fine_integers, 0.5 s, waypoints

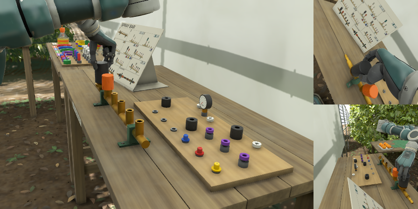R 431 178 144, -1 -1 -100, 89 46 -1, 44, tips 16 17 124, 24 77 125, 7 77 125, -10 40 62, -21 40 56. Base. Camera 94 -815 369, 48 81 -34, 87 -49 4
43080,17799,14405,-16333,-26824,176,4444,1568,1732,12439,2450,7651,12510,668,7699,12536,-982,4014,6167,-2075,3957,5558,0,0,0

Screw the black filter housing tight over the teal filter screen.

43221,17941,14567,-28294,-13786,2,2981,1668,3832,12039,2258,6555,12315,632,6338,12144,-977,4103,5720,-2119,4064,5236,-1,10,-6
